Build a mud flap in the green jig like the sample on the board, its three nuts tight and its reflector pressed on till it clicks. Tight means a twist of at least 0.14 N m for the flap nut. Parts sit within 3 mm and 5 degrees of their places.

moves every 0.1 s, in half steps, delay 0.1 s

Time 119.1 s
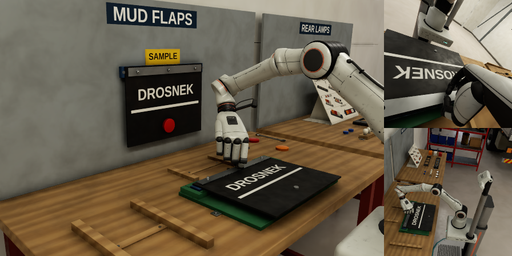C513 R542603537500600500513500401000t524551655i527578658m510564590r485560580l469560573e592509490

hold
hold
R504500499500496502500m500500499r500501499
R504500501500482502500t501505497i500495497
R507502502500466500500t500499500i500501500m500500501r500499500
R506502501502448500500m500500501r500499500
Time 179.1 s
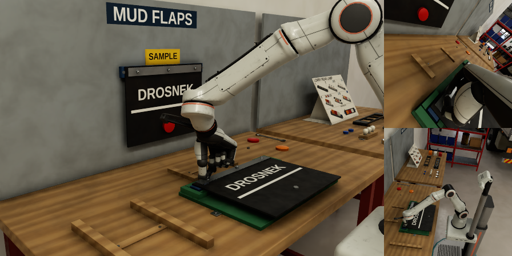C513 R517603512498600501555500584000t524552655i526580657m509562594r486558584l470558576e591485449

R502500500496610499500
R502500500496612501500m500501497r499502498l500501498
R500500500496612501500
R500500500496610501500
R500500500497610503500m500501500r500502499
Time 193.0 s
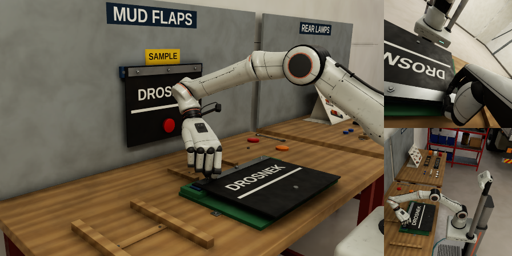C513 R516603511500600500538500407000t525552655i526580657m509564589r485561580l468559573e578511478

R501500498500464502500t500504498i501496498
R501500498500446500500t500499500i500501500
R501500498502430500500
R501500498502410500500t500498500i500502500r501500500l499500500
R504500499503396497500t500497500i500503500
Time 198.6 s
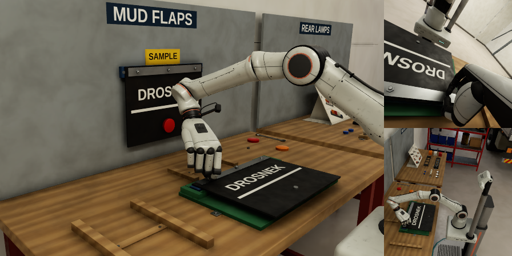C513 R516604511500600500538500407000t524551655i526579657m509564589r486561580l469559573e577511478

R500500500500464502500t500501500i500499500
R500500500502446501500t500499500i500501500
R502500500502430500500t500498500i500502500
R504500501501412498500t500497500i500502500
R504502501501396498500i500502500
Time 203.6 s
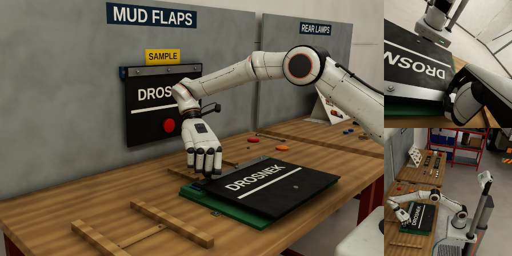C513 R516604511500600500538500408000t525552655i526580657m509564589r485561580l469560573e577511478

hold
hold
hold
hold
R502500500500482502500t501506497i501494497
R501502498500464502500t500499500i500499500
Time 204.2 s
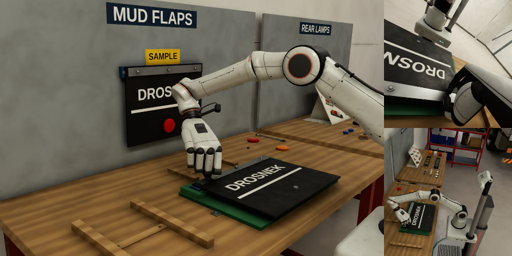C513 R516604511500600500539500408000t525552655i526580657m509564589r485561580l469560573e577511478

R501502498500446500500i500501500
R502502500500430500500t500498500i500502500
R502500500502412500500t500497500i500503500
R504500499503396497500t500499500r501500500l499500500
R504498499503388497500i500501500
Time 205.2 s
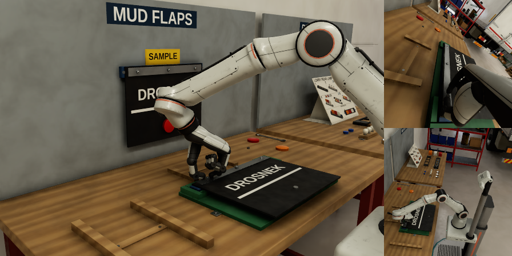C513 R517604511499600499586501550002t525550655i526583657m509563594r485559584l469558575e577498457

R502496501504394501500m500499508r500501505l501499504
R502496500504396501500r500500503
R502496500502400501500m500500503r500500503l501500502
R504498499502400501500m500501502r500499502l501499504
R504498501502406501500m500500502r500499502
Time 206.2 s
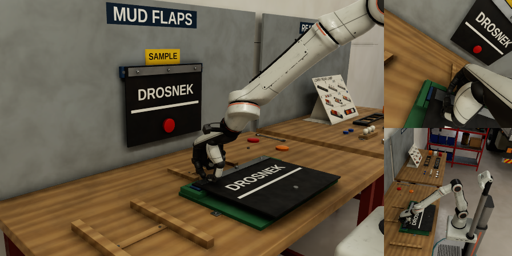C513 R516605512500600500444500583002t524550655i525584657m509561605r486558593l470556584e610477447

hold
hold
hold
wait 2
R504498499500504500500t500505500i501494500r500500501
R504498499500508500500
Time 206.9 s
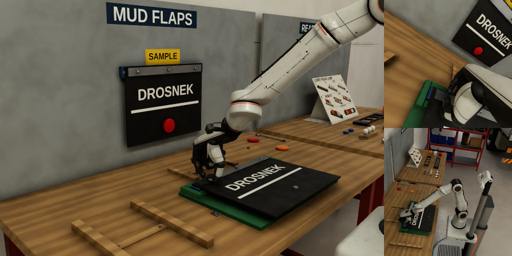C513 R516604512499600500443499582002t524550655i525584657m509561605r486557593l470556584e611476447

R502498500500512500500t500500499i501494500
R500500500500516500500t500502498i500497498
R502500500500522500500t501504498i501496497m500500498r500500497l500500498
R502500500500528500500m500500496r500500496l500500497
R502500500500540500500t501505499i501496498m500500496r500500496l500500496
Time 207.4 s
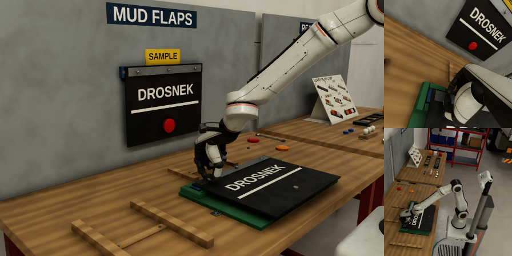C513 R517604512499600500457499590000t524551654i526580657m509562604r486557592l470556583e610477447

R502500500498552500500t501505498m500500496r500501496l501501497
R502500500498572499500i500495498m500500496l501501497
R502500500498588499500t501506497i500494497r500501497
R501500498500596498500t501507497i501494497m500501497r500501497l500501498
R501500498500600498500
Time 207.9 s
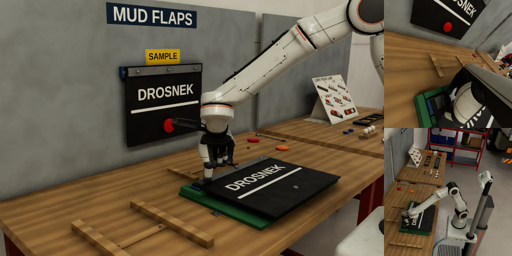C513 R517604512498600500520501598000t524551655i526579657m509562598r486558587l470557578e599481447

R501500498498604499500t501508497i501493496m500501497r500501497l500501498
R501500498496608499500t502509496i502492495m500500497
R501502498496612499500
R501502498498612500500t502510496i502490495m500500498r499501498l500500498
R500500498498612500500
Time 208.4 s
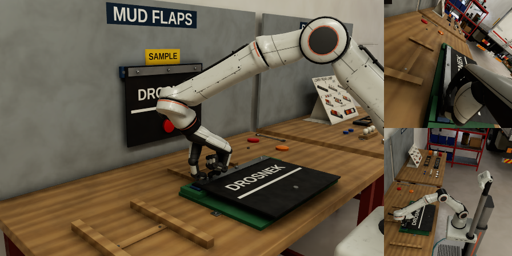C513 R517604511499600501593501537000t524552655i527580657m509563593r486559584l469558576e579497456

R500502498496612501500t501511495i501489494m500501498r500501497l500501498
R500502500494612501500
R500502500495612503500m500501497r500501498l501501498
R500502498497608503500
R500502498497604503500
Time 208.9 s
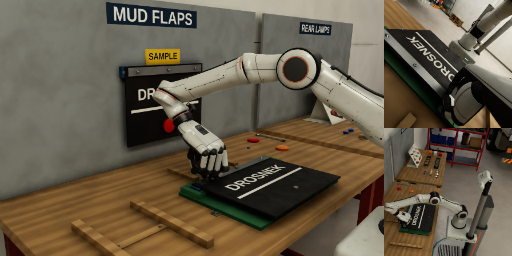C513 R516604511500600501578501438000t525552655i526580658m509564590r486560580l469559573e571513472

R498502499497586503500
R500502498497548505500
hold
R500502498499500502500
hold
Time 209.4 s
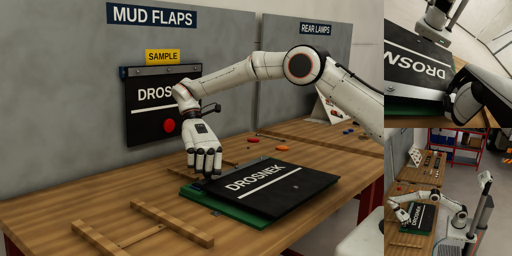C513 R516604511500600500538500408000t525552655i526580657m509564589r486561580l469560572e577511478

hold
R502498500500500500500
hold
hold
hold
R502498500500500500500
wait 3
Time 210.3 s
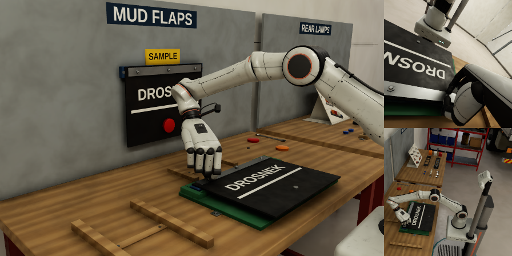C513 R516604511500600500538500407000t525552655i526580657m509564589r486561580l469560572e577512478

R501500498500482502500t501510496i502490495r500501499
R500502498500464502500t500504498i501496498
R501502498500446502500t500499500i500501500r500499500
R501502498500432500500r500499500l499500500
R501502498501412498500t500498500i500502500
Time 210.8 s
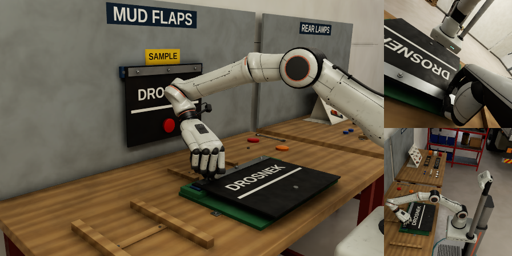C513 R516604511498600500564501423000t525552655i526580657m509564589r486560580l469560572e575513476

R504500499503396497500t500497500i500503500
R504498499503388497500t500498500
R504498501503388497500i499502500l501500500
R504498501503388497500m500499504r500499502l502498503
R504498501504388499500m500499505
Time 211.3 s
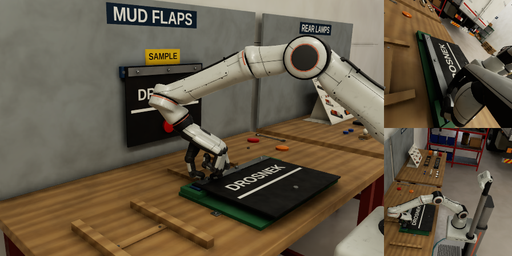C513 R516604511498600499599502511004t525549655i525584657m509564589r486560580l468559572e573506463

R504498499504388499500r500499502l501500502
R502498500504388499500r500500502l500500501
R502498500504392499500l500500501
R502498500504396501500
R502498500502398501500
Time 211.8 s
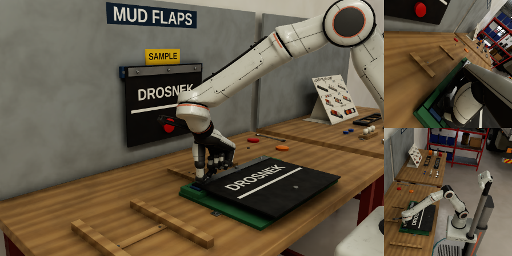C513 R517605512500600499543501590004t525549655i525585657m509563594r486559583l469558576e588487450

R504498499502400501500
R504498499502410501500
R504498499500420502500
R502498500500424502500r500500501
R502498500501442504500
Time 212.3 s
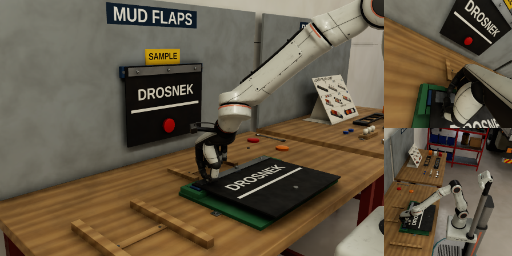C513 R516605512501600500461501592004t525549655i525585657m509563594r486559584l469558576e607478447

R502498500501470504500
Rt500501500m500500503r500499503l501500502
hold
Rm500499502l500499502
Rt500505499i501494499m499499509r499499507l501498507
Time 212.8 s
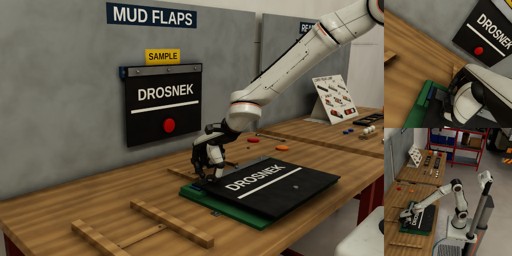C513 R516605512499600500443499582003t525550655i525585657m509563597r486558587l469557578e611476447

R504498501500504500500
R504498501500510500500t500499500i501494500
R502498500500516500500t499499500i500499500
R502500500500520500500t500503498i501497498m500500499r500500499l500500499
R502500500500524500500m500500497r500500497l500500497
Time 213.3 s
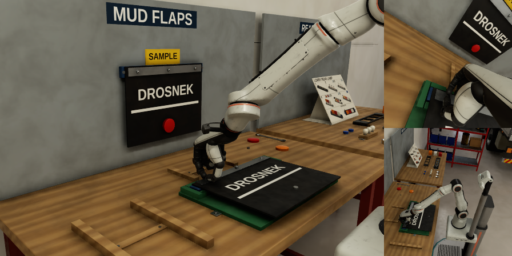C513 R517604512499600500451499587000t525550655i526580657m509562605r486557594l470556584e610477447

R502498500500532500500t500504499i500496498m500500496r500500496
R502498500498544500500t500504499i500495498m500500496r500501496l500501497
R502500500498560500500t500505498m500500496r500501496l501501497
R504500499500578500500t501506498i501494497m500500496l501501497
R503500497500592498500t501507497i501493496m500500496r500501497l500501497
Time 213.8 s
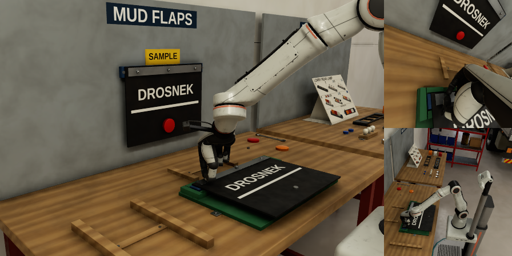C513 R517604512498600500491500600000t524551655i526580657m509562599r486558588l470557579e605478447

R503500497498598499500
R503500497498600499500t500508497i501492496m500501497r500501497l500501498
R503500497498604499500i502491495m500501497r500501497l501500498
R501500498496610499500t500509496i502490495m500501497r500501497l501500498
R501500498496610501500
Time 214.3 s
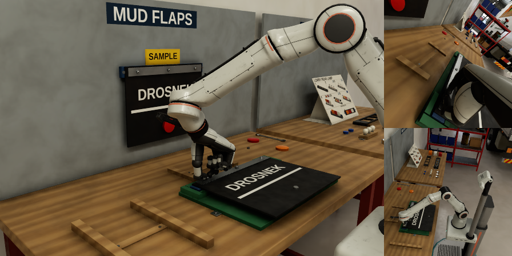C513 R517604511499600501576500565000t525552655i526580657m509563593r486559584l469558576e584490452

R501500498496610501500t501510495i502489494m500500498r500501498l500501498
R501500498496610501500
R500500498496610501500m500501498r499502498l500501498
R500500498496612501500
R500502498497610503500
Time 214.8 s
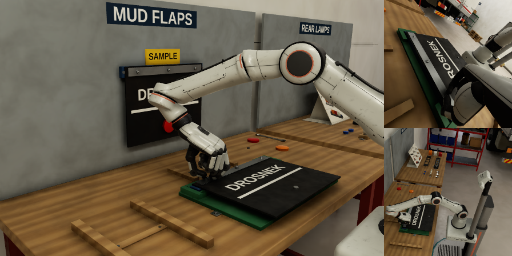C513 R517604511500600501594501467000t525552655i526580658m509564590r486561581l469559573e571509466

R500500498497606503500
R498500499497600503500
R498500499497572505500
R500500498497532505500
hold
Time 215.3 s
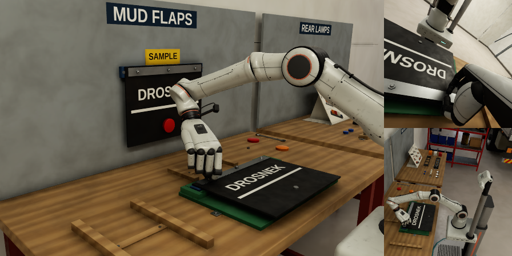C513 R516604511500600500539500408000t526552655i526580657m509564590r485561580l469559573e576512478

hold
R502498500500500500500
hold
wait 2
R502498500500500500500
hold
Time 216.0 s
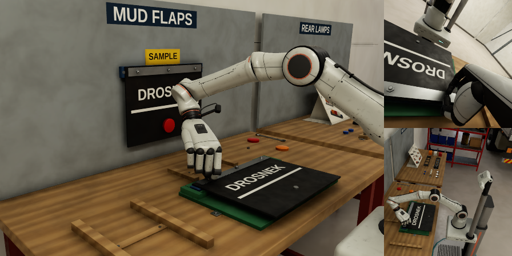C513 R516604511500600499537499407000t526552655i526580657m509564590r485561580l469559573e577512478

hold
hold
R501500498501480504500t499510495m500500499r500500499
R500500498501462504500t500504498i501495498
R500500498502444501500t500499500i500501500m500500501r501500500l499500500
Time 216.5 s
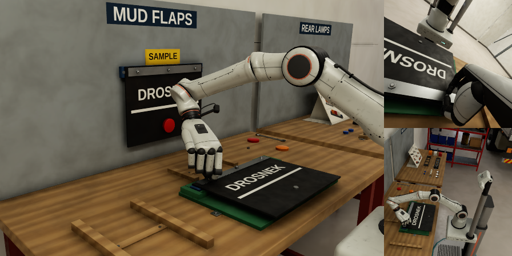C513 R516604511499600499545500411000t526552655i526580657m509564590r485561580l469559573e577512478

R501500498502430500500m500500501
R502500500502420500500t500498500i500502500
R504500501503418497500t500497500i500503500
R504498501503430497500t500499500r499500500l501500500
R502498501501444498500
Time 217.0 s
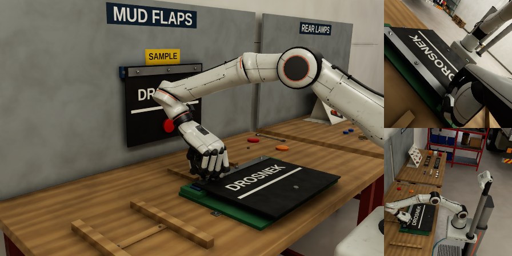C513 R516604510498600499590501456003t526549655i526583657m509564590r486561580l468559573e572512471

R503498503501470498500i500501500m500499502r499499502l501500502
R504498501t499500500i499501500m500499507r500498506l501498505
R504498501502498500500m500499508r500499505l501499504
Rm500500508r500500505l501498507
R502498500m500499507r500501505
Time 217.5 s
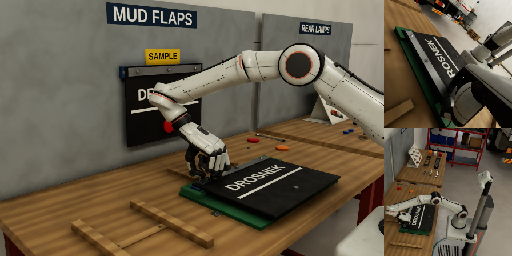C513 R516604511499600500597501474003t525549655i525585657m509563598r486559586l469558577e571510467

Ri500499499m500499505r500500503l501499505
Rm500500503r500500503l501499503
Rm500500503r500499502
R504498501500496500500r500499502l501499502
R504500499500472500500
R502500500500448500500r500499501
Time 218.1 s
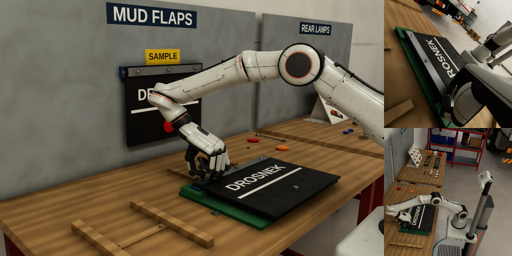C513 R516604511499600500597501475002t525549655i525584657m509561605r486559591l470555584e571510467

R501498498500436500500r500499501
R501498498502440500500r500499501
R503498497502462500500r500499501
hold
R502498501
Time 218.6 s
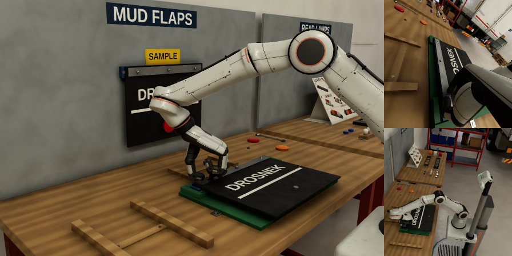C513 R516605510499600500598501522002t525549655i525584656m509561605r486558593l470555585e574502459

R502498501500500500500
hold
R504498499500496500500
R504498501500470500500
R502498501500438502500
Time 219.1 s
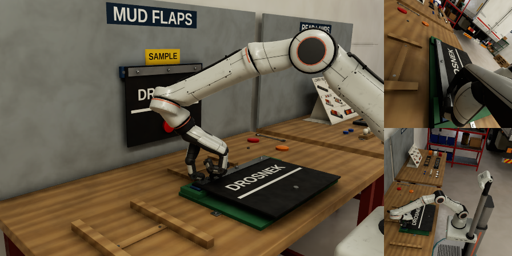C513 R516605510499600500597501523002t525549655i525584656m509561605r486557593l470555585e574502459

R502498501502412501500
R502498501502398500500
R502498501502394500500
R502498501502396501500i500499501
R504498499502398501500
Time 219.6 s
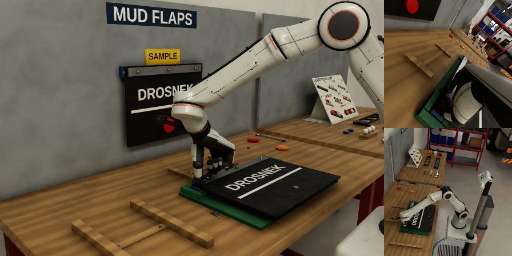C513 R517605511500600499551501586002t525549655i525584656m509561605r486557593l470555585e588488450

R504498499502402501500
R502498500502408501500
R502500500501418504500
R501500498501424504500t499501500
R504498499500444502500
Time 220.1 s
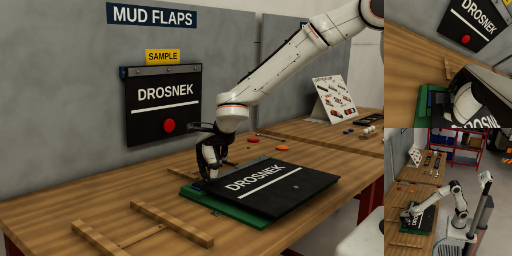C513 R516605512500600500466500594002t525549655i525584657m509561605r486557593l470555585e607478447

R504498501500472502500
hold
hold
R502500500500504500500t500502500i500499499
R502500500500506500500t500505500
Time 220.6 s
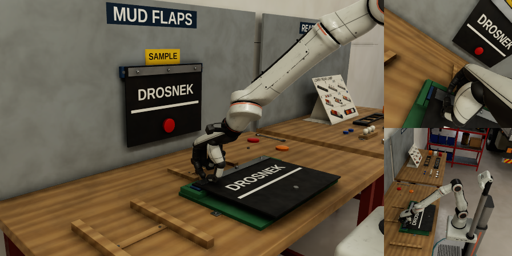C513 R516605512499600500442500582002t524550655i525584657m509561605r486557593l470555585e611476447

R502500500500508500500t501502498i501496498l500501499
R502498500500510502500t502510495i502489495m500500497r500500497l500501497
R500498502500512502500t501507496i501492496m500500496r500500496l501501497
R500498502500516500500i501494498m500500496r500500496l501501497
R502498500500518500500m500500496r500501497l500501497
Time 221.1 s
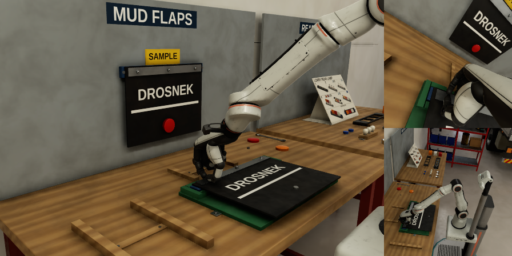C513 R517605512499600500449499586000t524552654i526580655m509561603r486557591l470556582e610477447

R502498500500520500500t501508496i501494497
R502500500500524500500t501509496i501492496
R502500500498526500500
R502500500498528499500t502511496i502491496m500501499r500500499l501500499
R502500500500530498500
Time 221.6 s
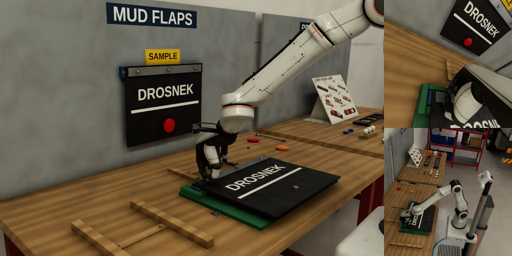C513 R517605512498600500468499595000t524552654i526581656m509562599r486558588l469557579e607477446

R504500499500530500500t502512495i502489495m500500499
R502500500500530500500
R502500500500532500500t502513494i502488494m500500499r500501499l500500499
R502500500500532500500
R501500498500530500500t502514493i502487493m500500499
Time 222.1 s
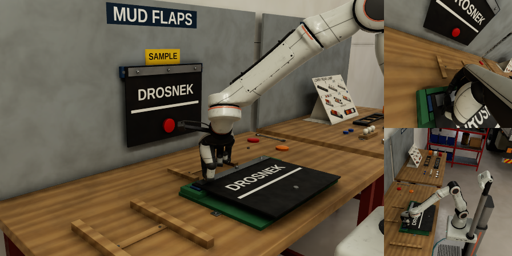C513 R517604512499600500497500600000t524552655i526581657m509562598r486558587l470557578e602480447

R501500498498530499500
R501500498498532499500t503515492i502486492m500500499r499500499
R501500498500532500500
R501500498500530500500t503516491i503484491m500500499r500500499l501500499
R501500498498530500500
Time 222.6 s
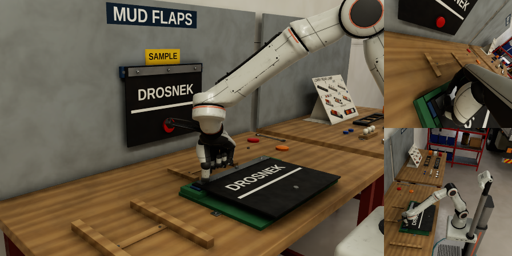C513 R517604511499600500527500596000t524553655i527581657m509562596r486559586l469557578e595483448

R501500498498532500500
R500500498500530500500t503517491i500483490m500500499r499501499
R500500498500530500500
R500500498498530500500t503518490i498482489r500501498l500501499
R500500500498530500500
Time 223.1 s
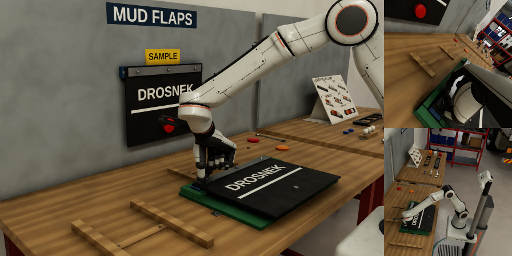C513 R517604511499600501553500585000t525553655i533579657m509562595r486559585l470557577e589487450

R500500500498532500500t504519489i496482488m500501499
R502498500500532498500t506521489i495481488
R503500497498532499500t508522488i498479487m500500499
R505500495498530500500
R505500495498532500500t506523487i503477485m500500499r499500499l500500499
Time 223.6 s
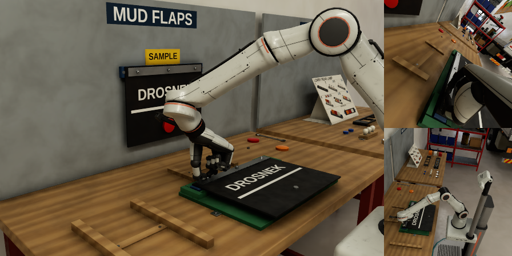C513 R516604511499600500576500565000t524554655i528581658m509563594r486560584l469558576e582493453

R503500495500532500500
R501500496500532500500t504525486i505476485
R501500494498530500500
R501500494498530500500t504525485i505475483m500500499r500501499
R502502493498532500500
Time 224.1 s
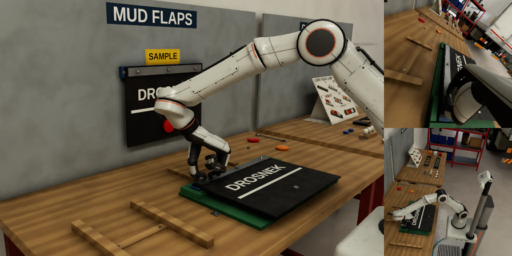C513 R517604511499600500591500541000t525553656i526581658m509563593r485559583l469558575e577498457

R502500493498532500500t505526484i505474482m500500499l501501499
R501500494498532500500
R501500494500530500500t505527483i505473481m500500499r500501499
R501500494500520500500
Rt506528482i505472480m500501499r500500499l500500499
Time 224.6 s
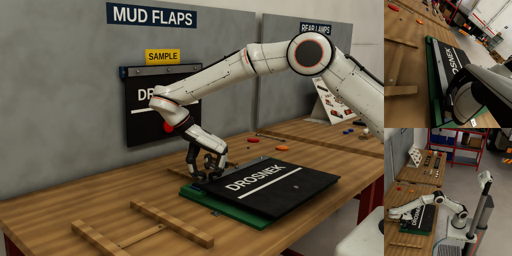C513 R517604511500600501599500513000t524553656i526581658m509563592r486560582l469559574e573504461

hold
Rt507529481i506471479r500500499
R500500492499502502500
R500500492499516502500t507530481i506470479m500500499r500501499
R500500492498528500500
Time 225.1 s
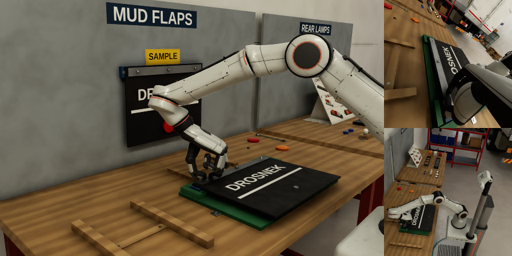C513 R517604511499600501600501509000t524553656i526581658m509564591r486560581l469559573e573505462

R500500492498522500500t507531480i507469478l500500499
hold
hold
R500500492500518500500
R500500492500530500500
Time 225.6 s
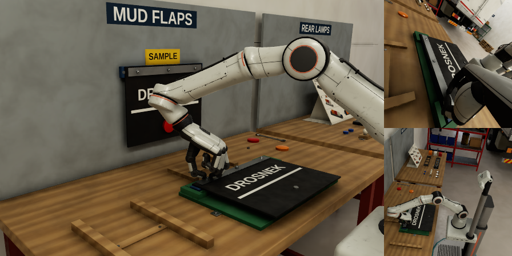C513 R517604511499600500600501496000t524553656i526581658m509564590r486561580l468559572e572507464

R500500492498524500500
hold
hold
R501498498500500500500
hold
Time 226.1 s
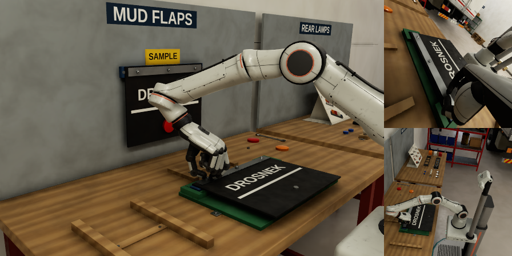C513 R517604511499600500598501482000t524553656i526581658m509564590r486561580l468559572e571509466

hold
R501498498
R502498500500500500500
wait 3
R502498500500500500500
hold
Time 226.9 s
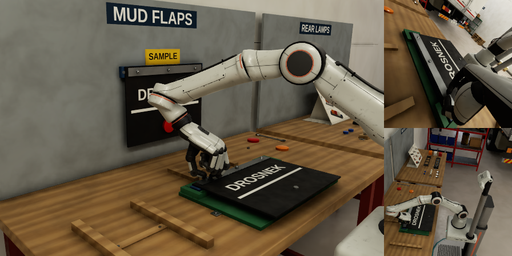C513 R517604511500600500598500482000t524553656i526581658m509564590r486561580l468559572e571509466

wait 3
R501498498t505519490i504481489
R501500494500504502500t500502499i500498499
R500500490t500499500i500501500
R500500492498502500500t500498500i500502500
Rt500497500i500502500
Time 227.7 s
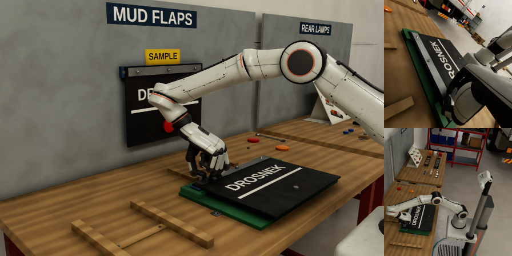C513 R516604510499600500598501481000t524553655i525582658m509564590r486561580l468559572e572509466

Rt500496500i500503500
Rt500495499i499505499m500499505r500498503l500499502
Ri499505499m500499508r500499505l500499505
Ri500502499m500500508r500498505l502496506
Rt501500500i500499500m499500508r500496506l502498507
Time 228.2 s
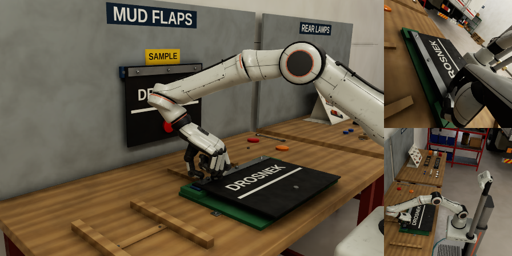C513 R516604510499600500598501481007t524547655i525588657m509563596r486560584l468558576e571509466

Rm499500503r500496506l501500504
Ri500499500m500500503l500501504
Rm500500503r500500503
Rr500501502l500500502
Rm500500503r500501502l501499502
